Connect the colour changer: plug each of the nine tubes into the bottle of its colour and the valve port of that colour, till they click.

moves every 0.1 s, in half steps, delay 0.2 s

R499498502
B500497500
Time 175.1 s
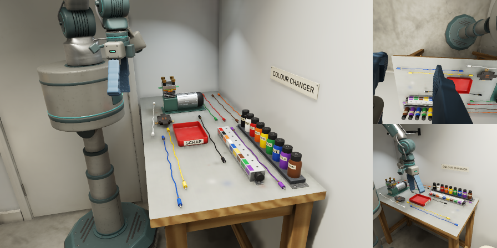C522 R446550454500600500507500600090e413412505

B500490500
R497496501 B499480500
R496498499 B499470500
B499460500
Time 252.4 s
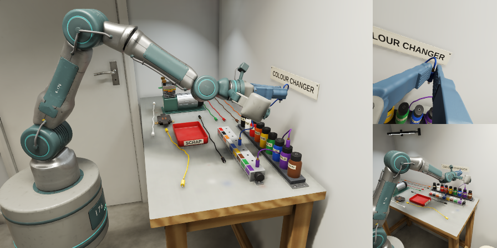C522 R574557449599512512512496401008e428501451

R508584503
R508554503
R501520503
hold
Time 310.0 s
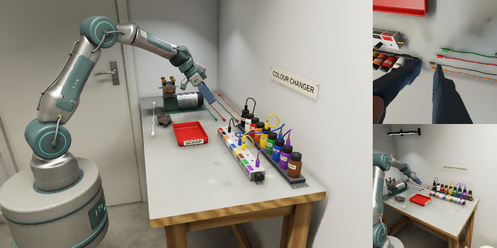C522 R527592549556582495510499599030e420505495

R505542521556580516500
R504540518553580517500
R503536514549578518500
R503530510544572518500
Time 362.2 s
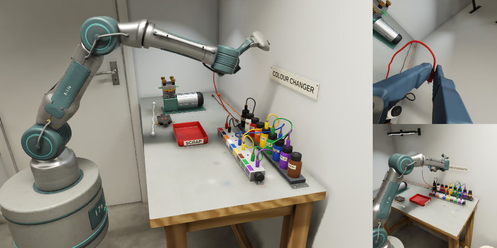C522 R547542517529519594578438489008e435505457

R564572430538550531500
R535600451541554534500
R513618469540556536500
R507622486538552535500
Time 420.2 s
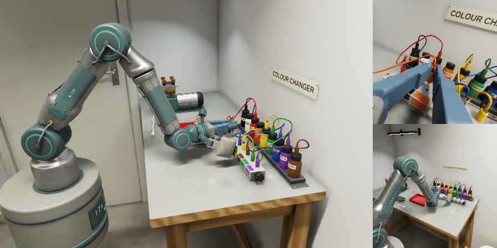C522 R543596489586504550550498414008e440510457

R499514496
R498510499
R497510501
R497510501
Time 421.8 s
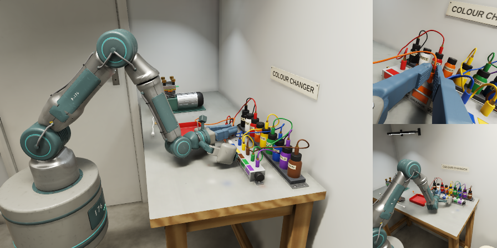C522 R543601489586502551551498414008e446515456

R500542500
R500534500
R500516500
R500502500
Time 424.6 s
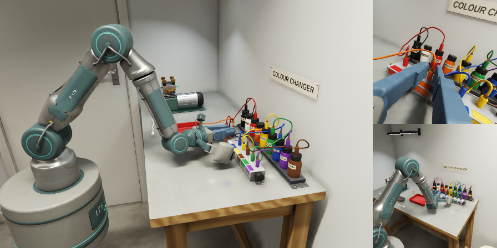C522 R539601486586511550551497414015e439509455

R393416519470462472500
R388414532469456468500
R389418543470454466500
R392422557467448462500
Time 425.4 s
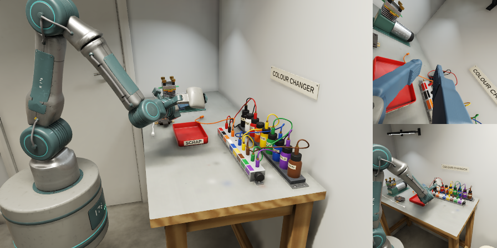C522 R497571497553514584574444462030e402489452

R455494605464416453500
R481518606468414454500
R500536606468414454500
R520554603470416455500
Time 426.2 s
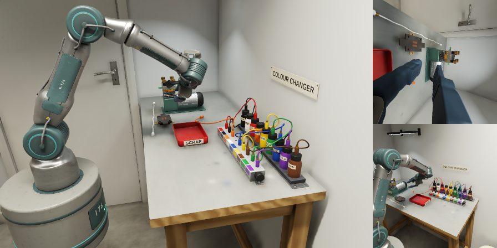C522 R488576539469554579505419558030e424500468

R569590561474440454500
R567590550470440455500
R560584541469442457500
R540562525477458468500
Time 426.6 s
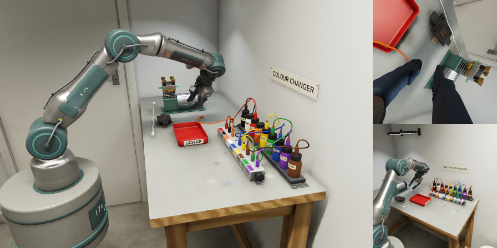C522 R503597555460581543447441561030e446524491

R517536511488478481500
R504510499
R499500497499498497500
R498498499500500500500
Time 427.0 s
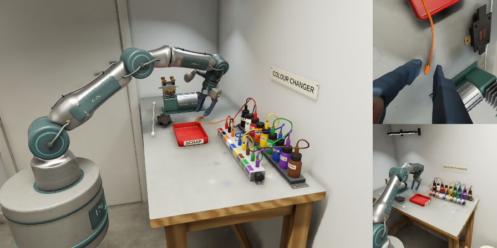C522 R511609560469593521423462551030e449534500

hold
hold
hold
R497496497
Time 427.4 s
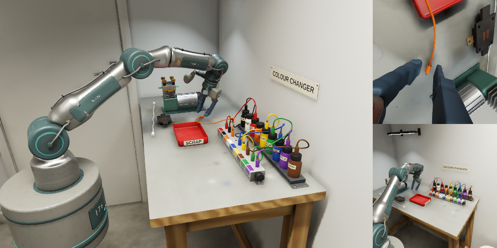C522 R511609560469593521422463551030e449534500

hold
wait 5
R496510499500504500481
R496524501500506500500
R493532502
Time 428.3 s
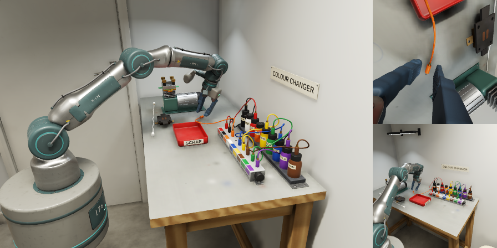C522 R511609560469593521423463551030e449534500

R490528503
R493522502
R494516498
R499512497
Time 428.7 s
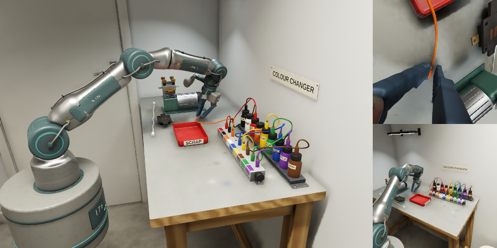C522 R510615561469593521424462553011e449534500

R499510497501500498489
R498508499
R496508499500500500500
hold
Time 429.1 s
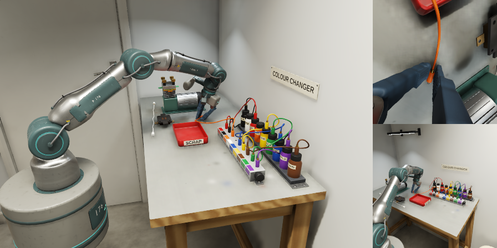C522 R510618561470593522424463553011e449535501

hold
hold
R498482495
R500450489499500497500
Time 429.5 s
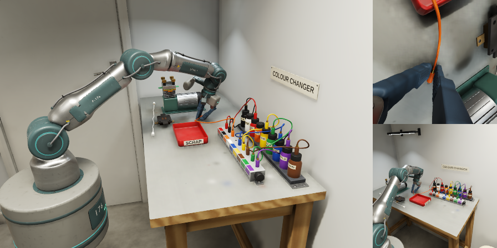C522 R510618561469593522424463553009e449535501

R506408477495498492500
R511388464487494483500
R520386452471486464500
R524392445457478444500
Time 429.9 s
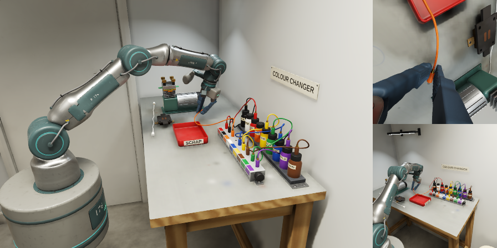C522 R511606558473594519422467553009e447531499

R530388441448474432500
R535382434446474431500
R539378427447476436500
R543380424449478441500
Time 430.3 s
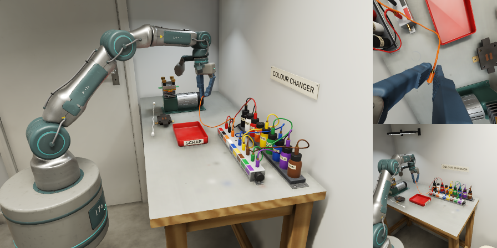C522 R517581545516597484411522541009e430514499

R548384420451480446500
R554390415452480451500
R563402410451482454500
R571414404449486458500
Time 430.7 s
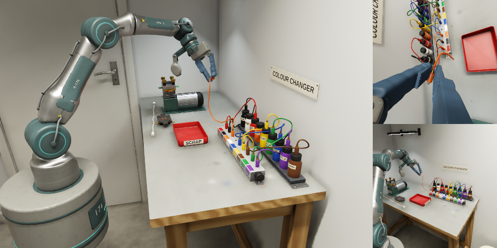C522 R526560531550577461421560517009e421506496

R580432402448488462500
R586448399446488468500
R590466399442486472500
R592482399440484478500
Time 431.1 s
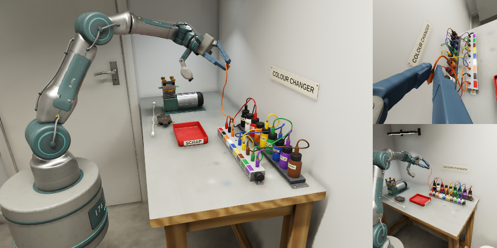C522 R541544512572543446441579484009e418502491

R591502401435482485500
R585520405433480492500
R563552427433474503500
R537580452434466512500
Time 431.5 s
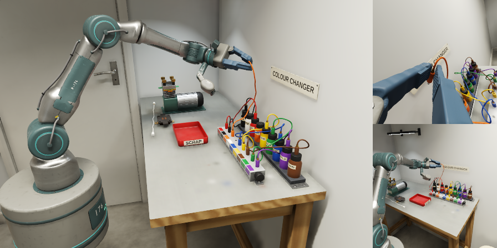C522 R559541491582509444454570444009e425504486

R512602479433456520500
R499614496433452527500
R499616504440452525500
R504610506452456521500
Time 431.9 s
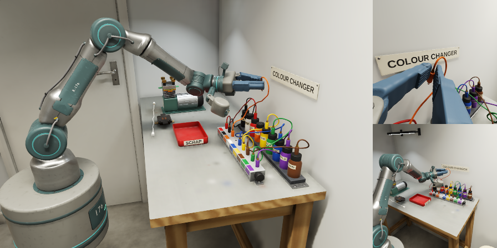C522 R566559483594496467470530409009e432507479

R508586503472472513500
R506556500
R504526499
hold
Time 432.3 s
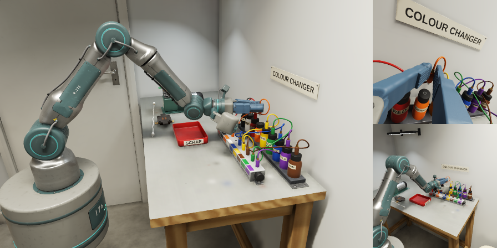C522 R567579484600502492492499400009e437509473

hold
hold
hold
hold
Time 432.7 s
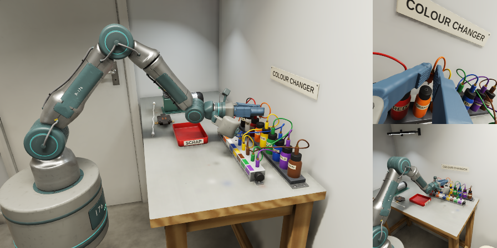C522 R568582484600502492492499400009e440511474

hold
R501508498
R503518499
R503520499
R498512499
R496508499
R496508499
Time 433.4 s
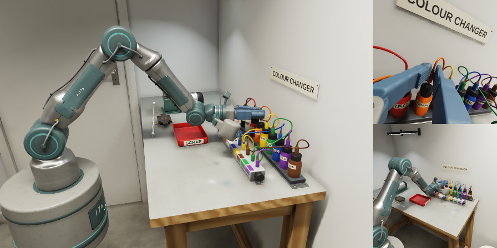C522 R569585484600502492492499400009e442514474

R499510497
R499512497
R499516497
R498520499
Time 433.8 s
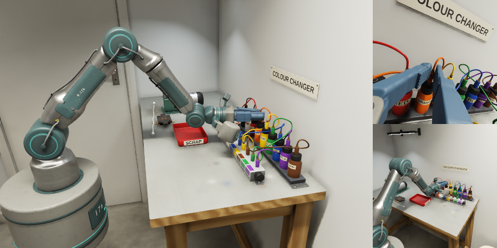C522 R569587484600502492492499400009e443514475

hold
hold
hold
R498524499
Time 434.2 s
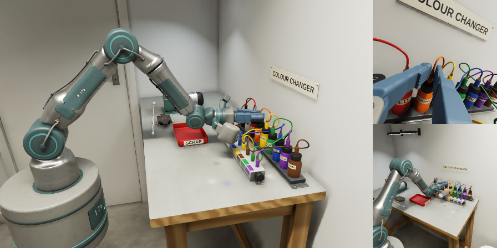C522 R568588484600501492492500400009e444515475

R498530499
R500534500
R498536499
hold
R500534500
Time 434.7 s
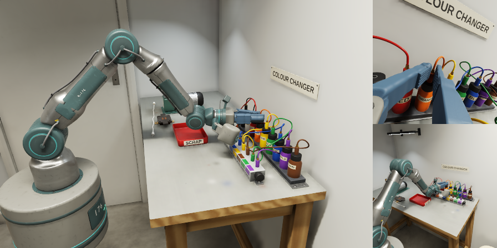C522 R568589484600502491491500400009e444516475

R500518500
R498504499
R498496499
R498492499
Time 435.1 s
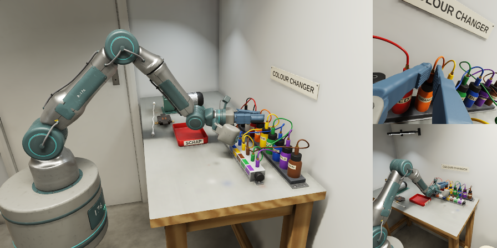C522 R569589484600502491491500400009e444516475

hold
hold
R496492499501500498510
R496492499501500498506
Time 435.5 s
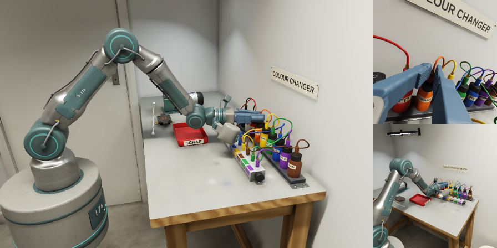C522 R569589484600503492492499400009e443515475

hold
hold
hold
hold
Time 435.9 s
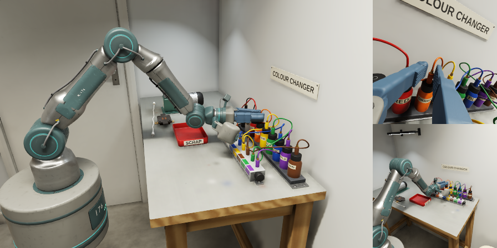C522 R568588484600503492492500400015e443514475

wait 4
R500498500
hold
hold
hold
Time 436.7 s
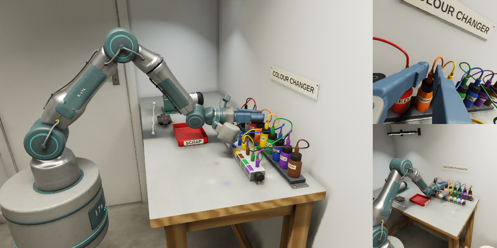C522 R569588484600503492492500400015e443515475

R473494499501500515500
R442488500502500530500
R404474501503500544500
R384472503504502553500
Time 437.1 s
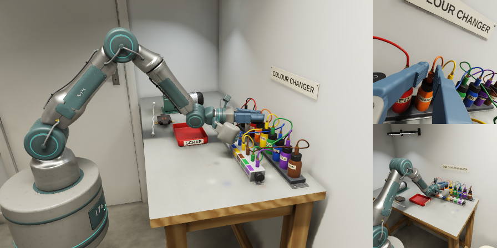C522 R567589484599506492492499400015e441513474

R383466506505502551500
R397466509508502541515
R427474508535516526500
R456482505565536509500
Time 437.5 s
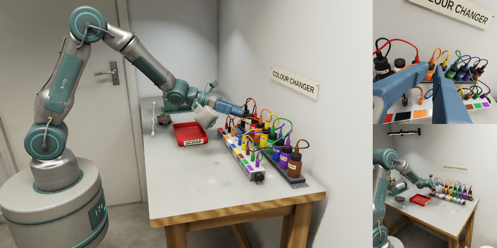C522 R546583485592538491491499400015e417496470

R466492505580550502500
R461496507584552498500
R451496512584552498500
R444500514583552500500
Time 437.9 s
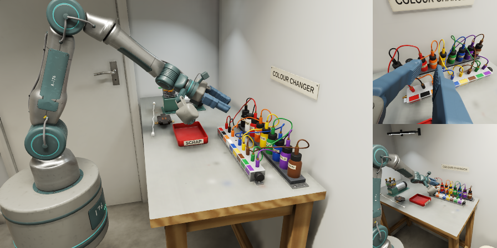C522 R535579487586550490470535411030e406491468

R438504518582554502500
R430508522582554502500
R423512525582554504500
R418516528582554504500
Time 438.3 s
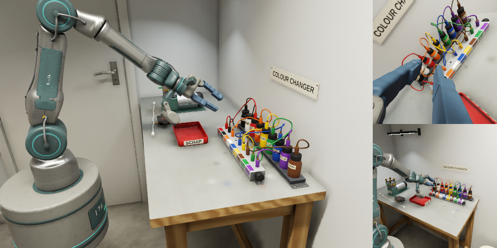C522 R524579491583555490445575463030e398489467

R414520531581556506500
R409524535579558510500
R406526536579560512500
R403528537576560513500
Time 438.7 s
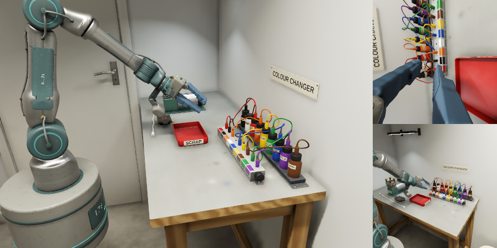C522 R507583497578562492443576532030e389487465

R403532537576562515500
R403532537573564516500
R409534535570566519500
R415534535567568520500
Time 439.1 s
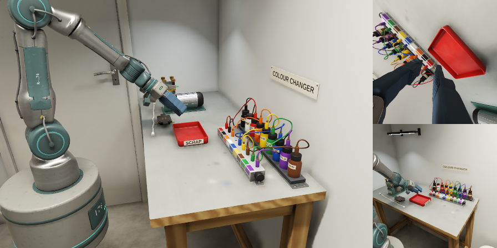C522 R488589505570571497466537586030e381486462

R423536531565572521500
R428534529560576522500
R437534526556578522500
R447532523551580523500
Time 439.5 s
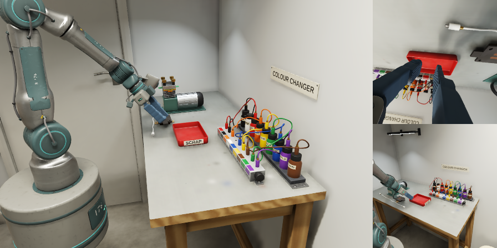C522 R471596512560580502513489599030e378485460

R458530517549582522500
R467526514546584521500
R478524509542584519500
R485520507536578517500
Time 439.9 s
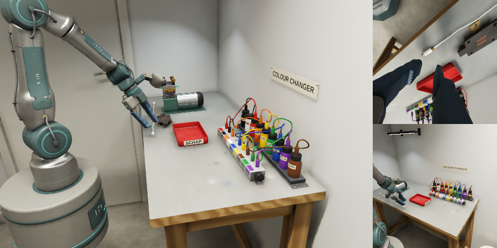C522 R459604518547588503571460558030e380486463

R492516504526558511500
R496512501512532507500
R499506497505514504500
R499500497
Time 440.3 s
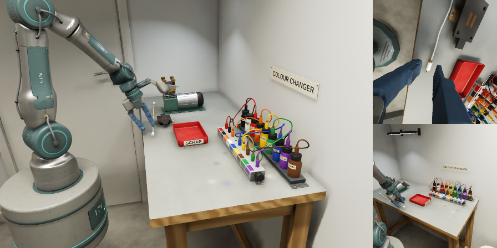C522 R456608519539592502592461510030e382486465

hold
hold
hold
hold
